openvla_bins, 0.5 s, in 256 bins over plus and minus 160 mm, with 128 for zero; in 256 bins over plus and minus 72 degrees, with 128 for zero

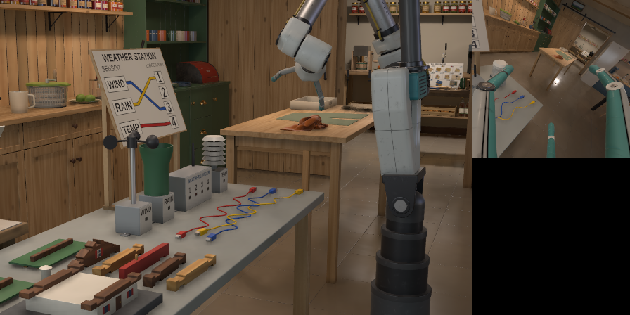R 210 -232 2004, 3 11 99, 100 4 -4, 175, tips 0 -96 200, 83 48 200, -83 48 200. Base. Camera 1305, 1 -98 -18

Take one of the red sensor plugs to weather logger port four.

130 128 133 128 128 128 255 128 128 128 128 128 128 128 128 128 123 137 128
